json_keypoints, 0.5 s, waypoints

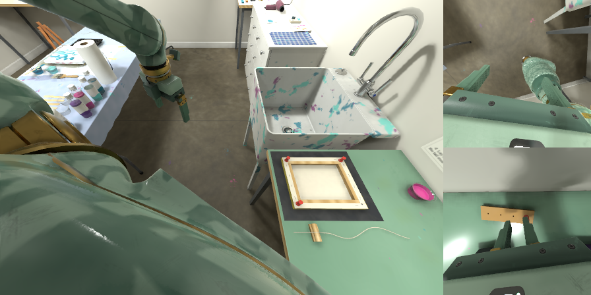R 280 -740 86, 14 -12 -98, -69 -73 -1, 25. L 325 378 226, 0 0 -100, 0 -100 0, 110. Base. Head 35 57. Camera 117 40 560, 45 31 -84, 57 -82 0
{"right": {"points": [263.2, -726.2, 203.6, 295.1, -724.2, 85.8, 264.5, -756.7, 85.4]}, "left": {"points": [324.9, 377.8, 345.9, 325.3, 312.9, 225.8, 325.3, 442.9, 226.0]}, "base": [0.0, 0.0, 0.000], "head": [0.603, 0.990]}

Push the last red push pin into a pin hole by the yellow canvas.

{"right": {"points": [247.2, -737.9, 188.6, 277.9, -736.6, 70.4, 247.0, -768.7, 70.5]}, "left": {"points": [325.1, 378.1, 345.0, 325.0, 313.1, 225.0, 324.9, 443.1, 225.0]}, "base": [-0.1, -0.1, 0.001]}
